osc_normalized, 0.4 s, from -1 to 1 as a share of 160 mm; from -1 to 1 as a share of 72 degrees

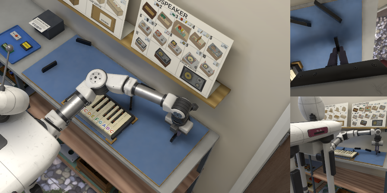R 716 -362 65, 12 1 -99, 7 -100 0, 9. Base. Camera -78 -715 1480, 48 33 -81, 65 -76 7

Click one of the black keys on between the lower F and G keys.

[-0.155, 0.661, 0.077, 0.000, 0.001, -0.012, 1.00, 0.000, 0.000, 0.000]
